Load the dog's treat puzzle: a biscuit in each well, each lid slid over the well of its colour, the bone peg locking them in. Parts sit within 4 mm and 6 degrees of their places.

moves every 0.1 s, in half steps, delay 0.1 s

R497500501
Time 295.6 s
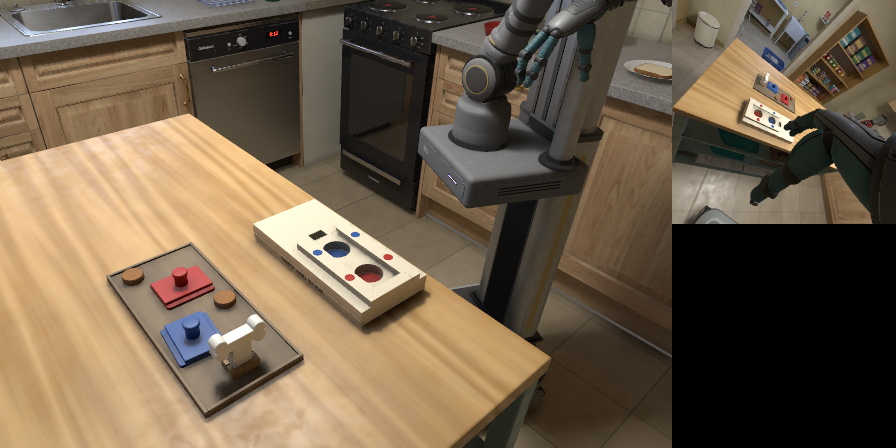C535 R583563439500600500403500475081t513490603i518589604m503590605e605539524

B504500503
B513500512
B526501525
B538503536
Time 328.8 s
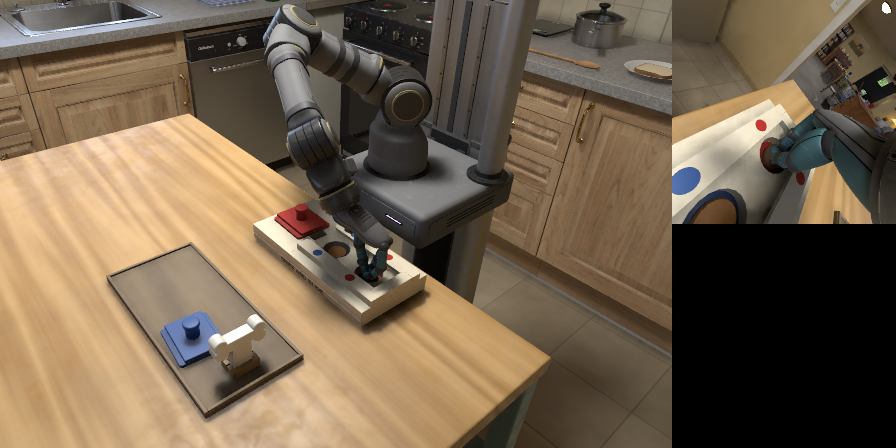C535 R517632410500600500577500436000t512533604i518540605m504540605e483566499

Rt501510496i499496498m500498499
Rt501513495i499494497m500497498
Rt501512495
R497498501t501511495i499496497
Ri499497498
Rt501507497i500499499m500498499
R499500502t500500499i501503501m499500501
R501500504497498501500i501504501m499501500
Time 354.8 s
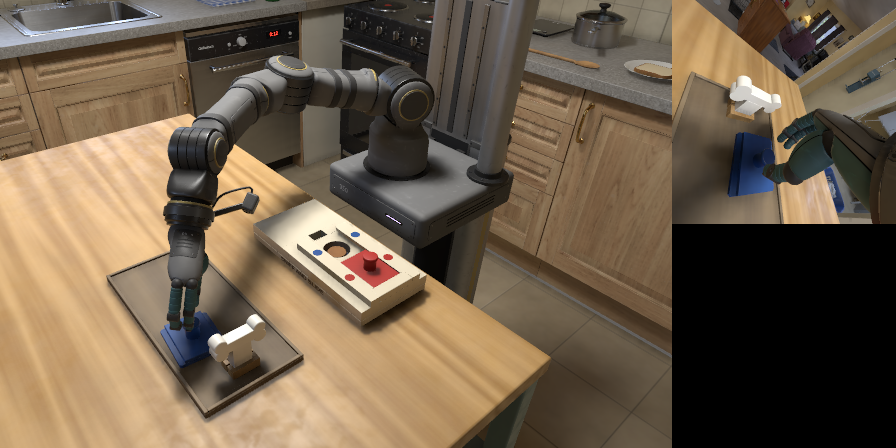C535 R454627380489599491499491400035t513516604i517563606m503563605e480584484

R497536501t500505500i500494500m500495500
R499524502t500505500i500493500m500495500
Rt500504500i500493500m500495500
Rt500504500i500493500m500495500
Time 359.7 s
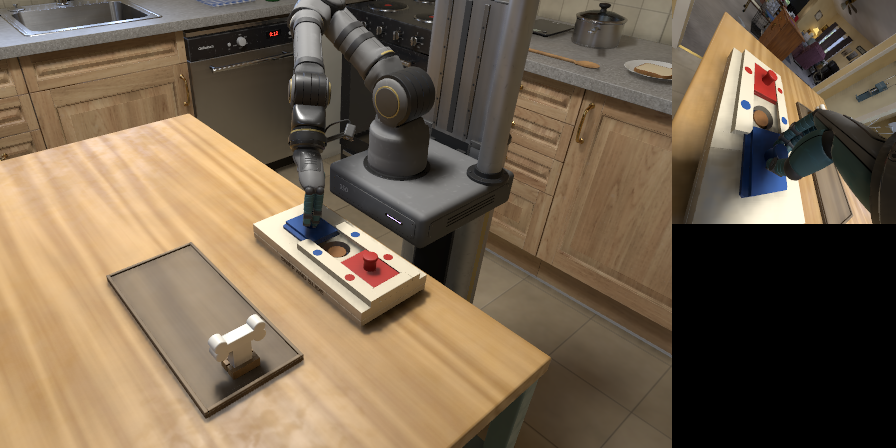C535 R494627438493599492506493400013t513523605i517550605m504548605e495562544

hold
hold
hold
R515500480499500497500e495490477
R532500458497500497500e494474454
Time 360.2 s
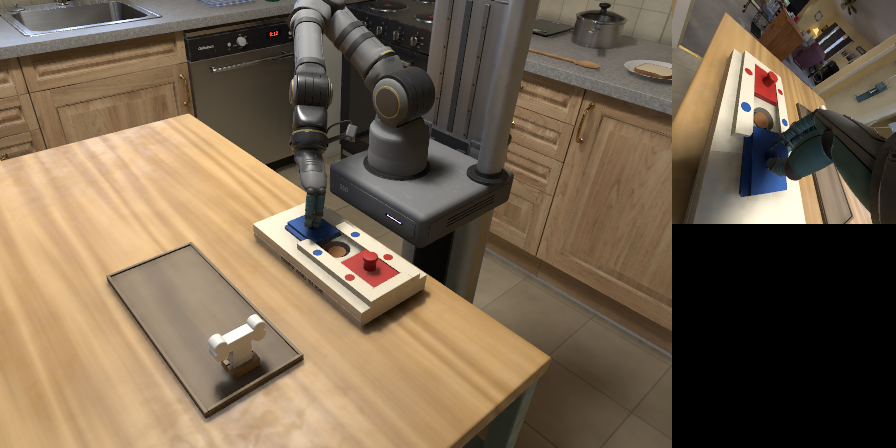C535 R494627438494599492506493400013t513524604i517550605m504548605e495562543

R546500441e497458430
R551498439
R544498447
R534500460t501510497i500493498
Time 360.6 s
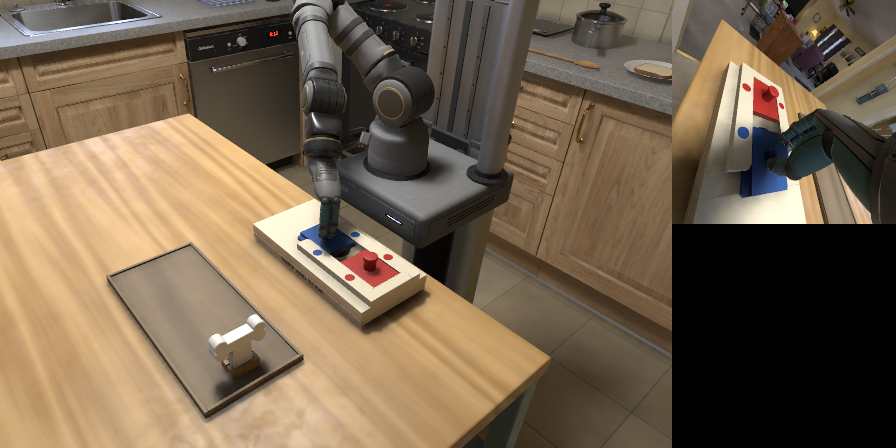C535 R501627429495599491506492401013t513524604i517550605m504548605e494556534

R520498477t500503499i500497499m500499499
R508496488t500499500i500501500m500501500
Rt500499500
Rt500499500i500502500m500502500
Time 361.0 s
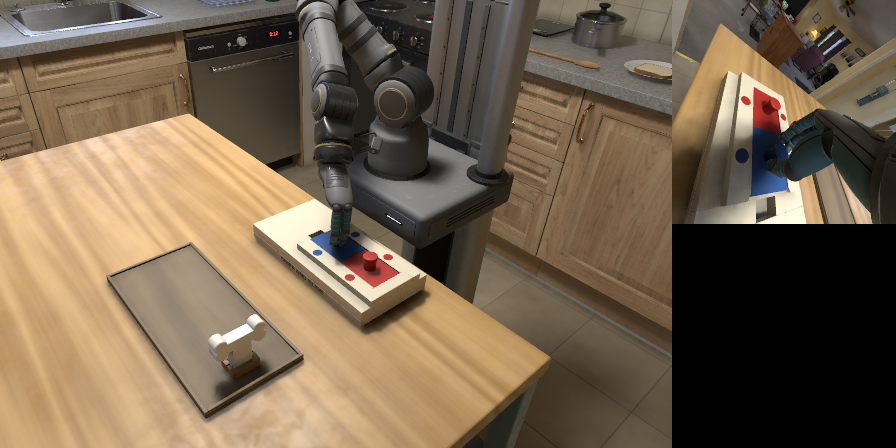C535 R505626425495599491506491401016t513522605i518551605m504549605e496551527

Rt500498500i500502500m500503500
Rt500495500i500506500m500508500
Rt500492500i500509500m500511500
Rt500495500
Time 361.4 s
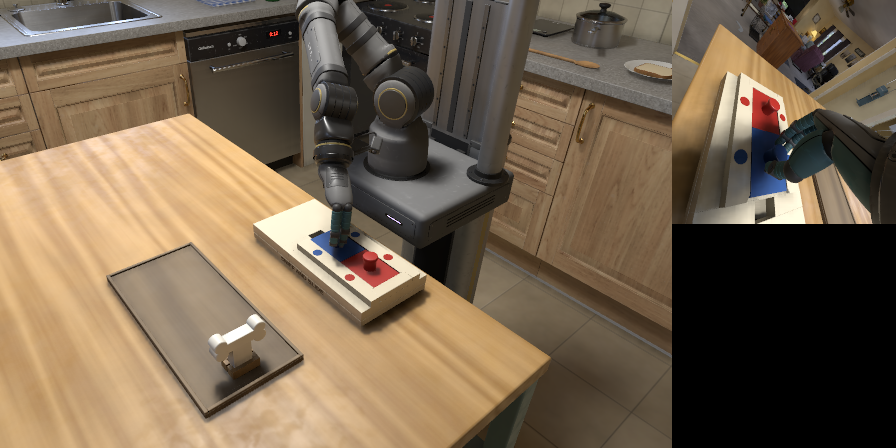C535 R505626425495599491506491401024t513518605i518556605m504555605e496551527

Rt500499500
R499496502m500502500
R500478500
R497456497t500502500
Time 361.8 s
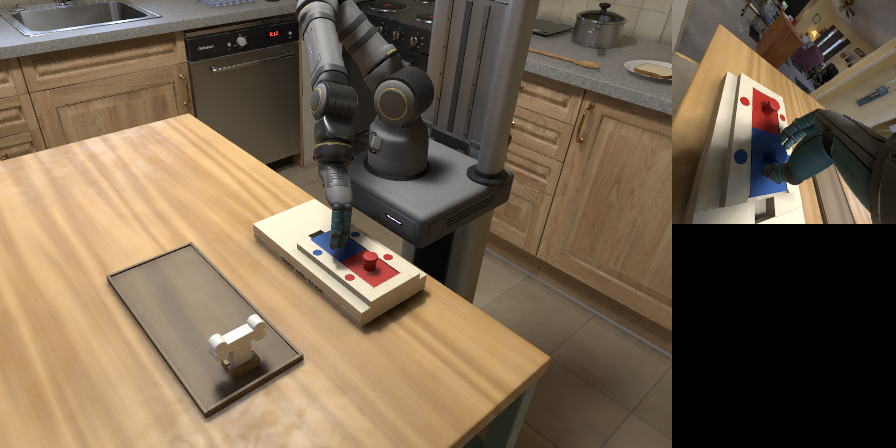C535 R505626425495599491506491401033t513516605i518562605m504562605e496552527

R486446479500490506500t500501500
R473450454500480515500
R457462423500470521500e452532441
R445474401497466524500e449538417
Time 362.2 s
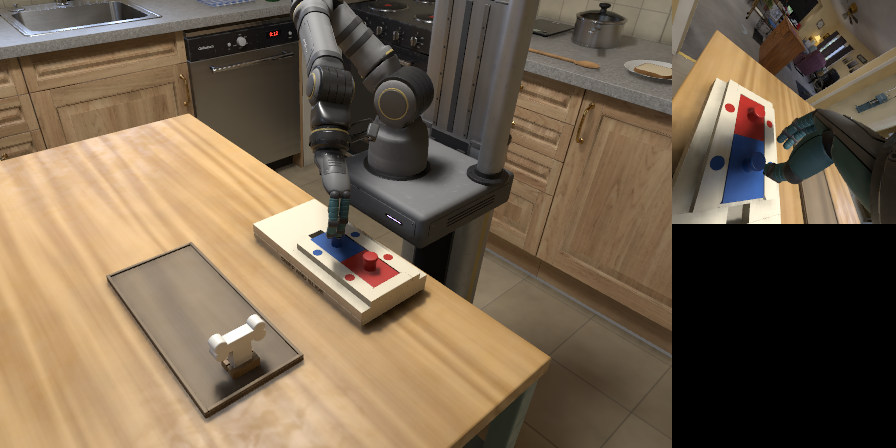C535 R502618421491599490513492401033t513517605i518562605m504562605e493554528

R439482388496466526500e449546404
R434488383493466527500e457552398
R434492383492466527500e463558398
R433496380492466527500e470564396
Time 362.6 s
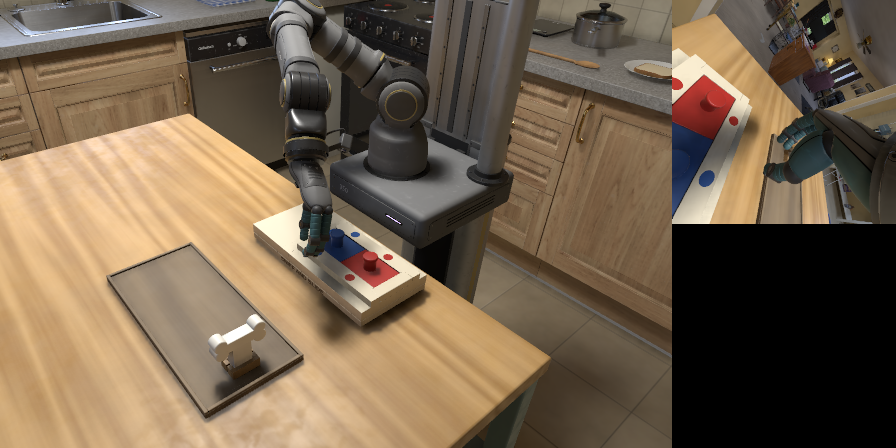C535 R492615403480597485533493406033t513517605i518562605m504562605e484561513

R432498382490466526500
R432502382488466525500
R435506387486468523500
R438512397486468523500e512558401
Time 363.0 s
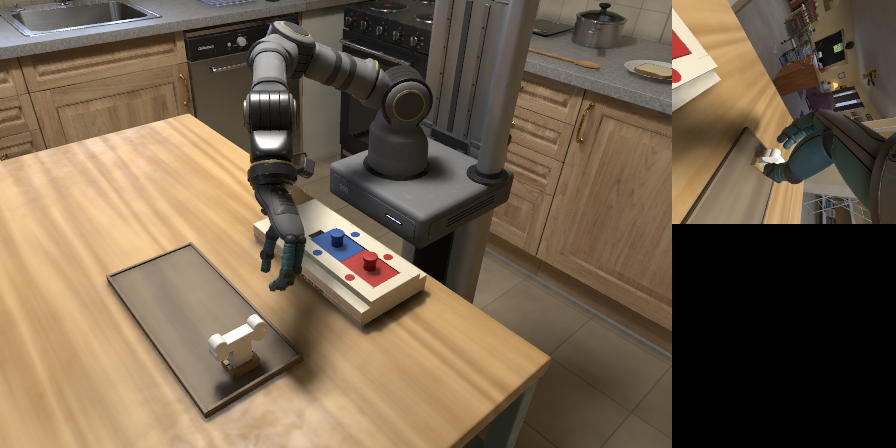C535 R481614383470592476551494414033t513517605i518562605m504562605e480572496

R452516420488472519500e518538424
R465516445488478517500e516522449
R481510469e510510474
R490506486494494506500
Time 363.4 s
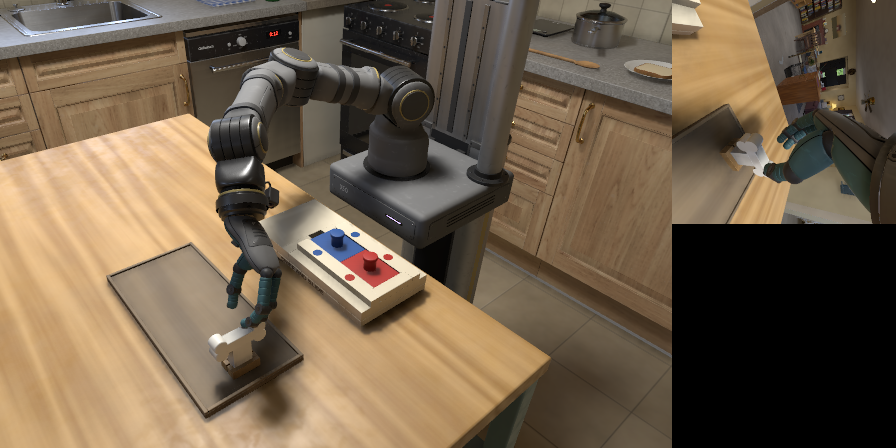C535 R473617370466587465564495423033t513517605i518562605m504562605e482580483

hold
hold
R497498501
hold
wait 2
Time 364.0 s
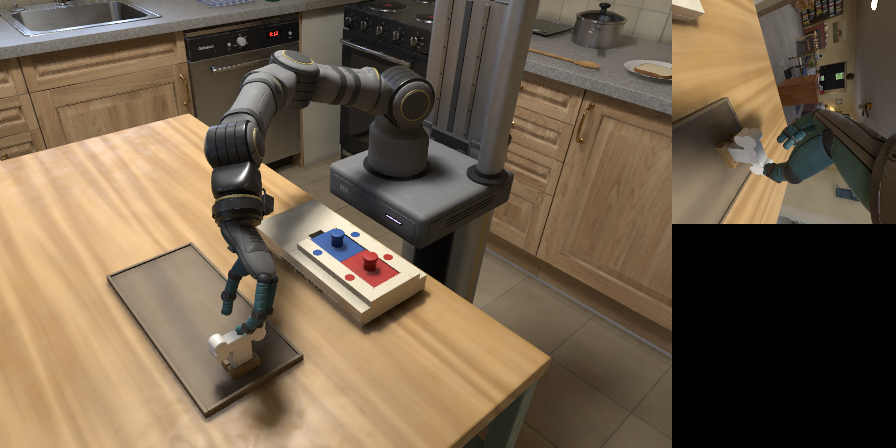C535 R473617369465586463566495425033t513517605i518562605m504562605e483581481

hold
hold
R499498502
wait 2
R501516504
R501532504t500503500i500498500m500497500
R500546506t500505500i500496500m500495500
R499546504t500505500i500496500m500495500
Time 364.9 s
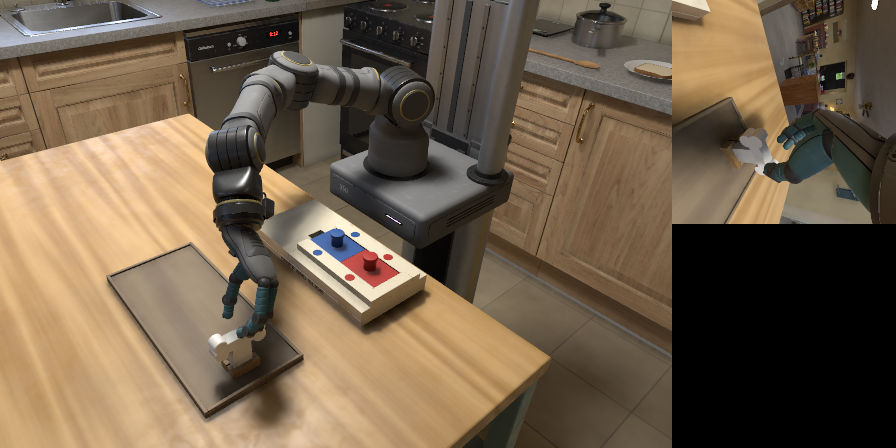C535 R473620369465586463565495425030t513518605i518561605m504560605e482581482

R499534502t500505500i500496500m500495500e498504499
Rt500505500i500496500m500495500e501500498
Rt500504500i500496500m500495500
R499500502t500504500i500496500m500495500
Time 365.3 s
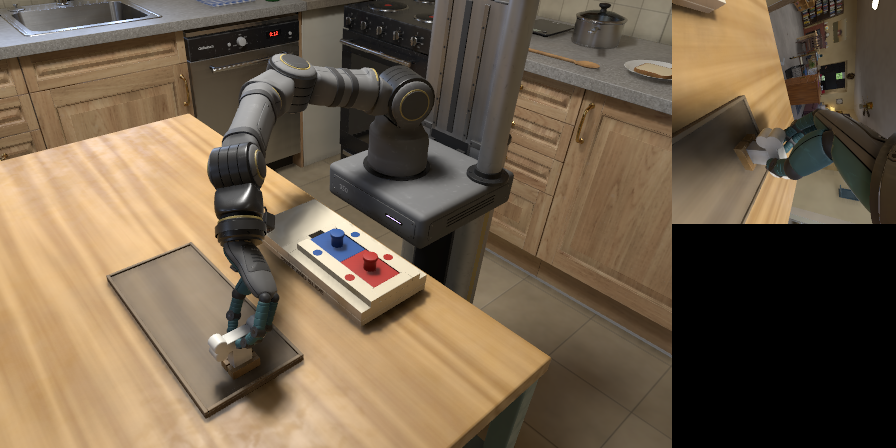C535 R473626370465586463565495425018t513524605i518556605m504554605e482583482

Rt500505500i500496500m500499500
Rt500499500i500496500
Rt500503499i500499500m500498499
Rt500508497i500496498m500495498
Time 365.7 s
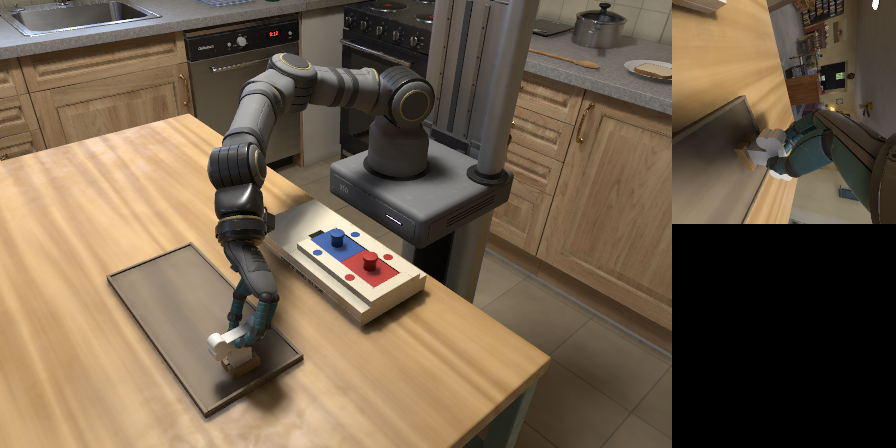C535 R473626370465586463565495425016t513524605i518552606m504553606e482583482

Rt501514496i500494498m500495498
Rt501515495i500492497m500494498
R501486503
R501462504
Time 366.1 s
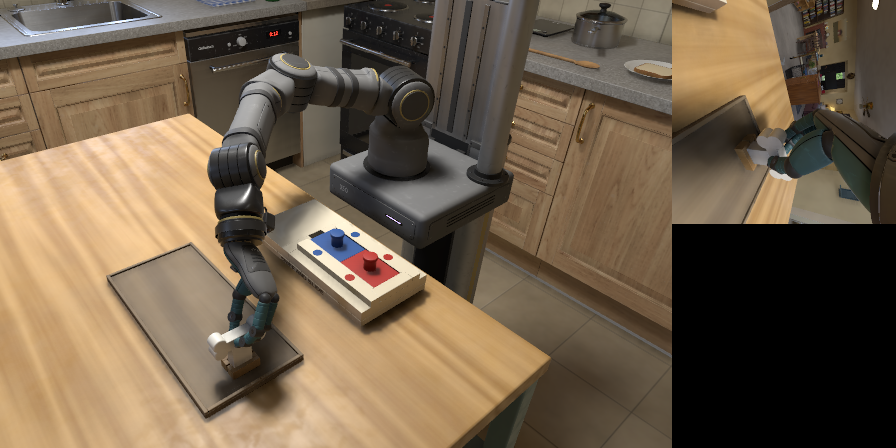C535 R473626370465586463565495425013t513527604i518552605m503552605e482583482

R509440526t501513496
R520432563
R534436599
R542450625
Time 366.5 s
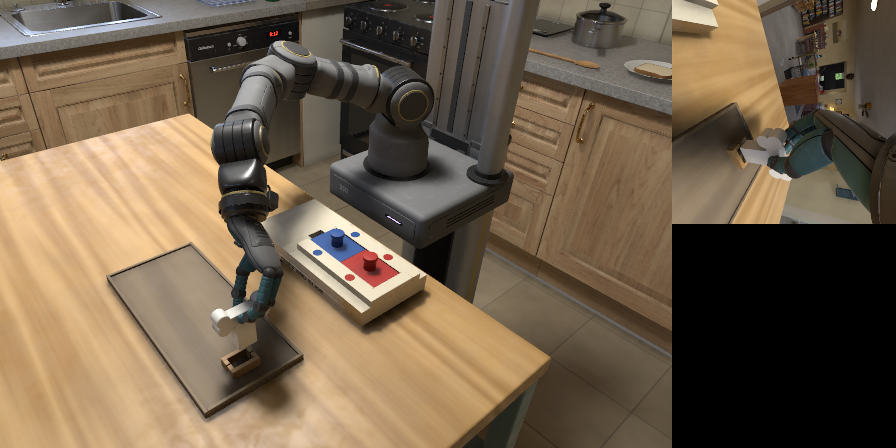C535 R475617375465586463565494425013t513527604i518552605m503552605e481578486

R548466635
R548478639
R550484642503498499500
R550490642
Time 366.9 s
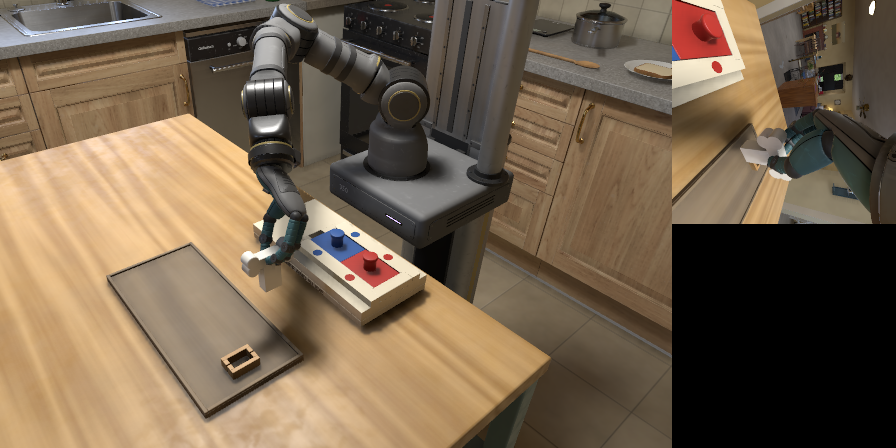C535 R482611396464586463565494425013t513527604i518552605m503552605e481567507

R551496642
R550502642e540500639
R549508637e543516635
R545518630e547530628
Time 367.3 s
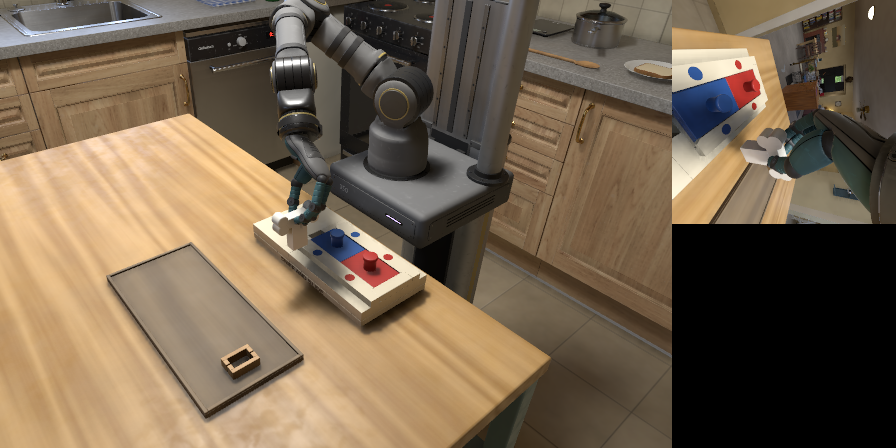C535 R490610419465586463566495425013t513527604i518552605m503552605e486563529

R538526606e544534606
R528534578e535530576
R517530545e522522545
R507520523
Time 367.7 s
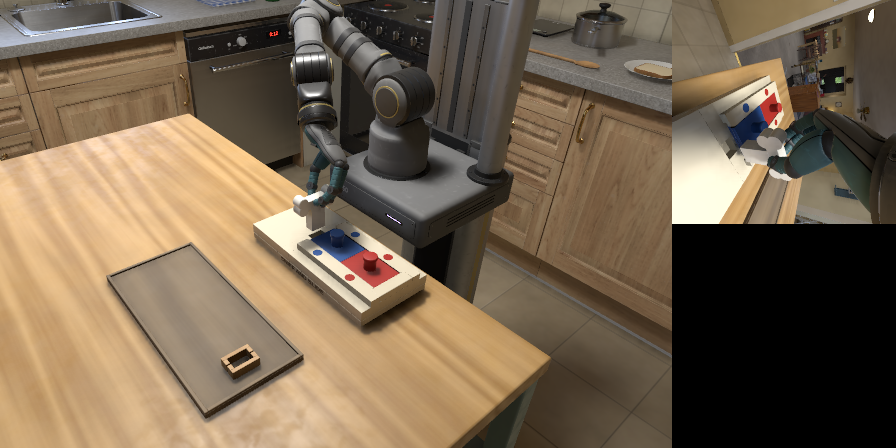C535 R496614435465586463566495425013t513527604i518552605m503552605e493568548

hold
R499502502
hold
hold
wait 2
